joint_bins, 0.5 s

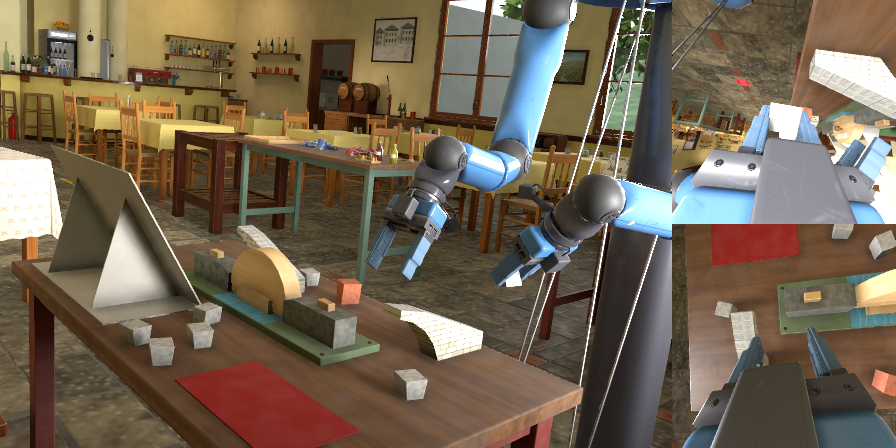R joints -22 16 85 -6 -67 11, 622 -24 946, 55 11 -83, 20 -98 0, 64. L joints 0 -3 102 43 -96 96, 421 64 936, 1 -68 -74, 100 0 1, 39. Torso joints 785. Base. Camera 1319 816 1227, -56 -81 -20, -83 55 8

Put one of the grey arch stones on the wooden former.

128 128 128 128 128 128 174 128 129 127 128 127 129 76 128 155 104 131
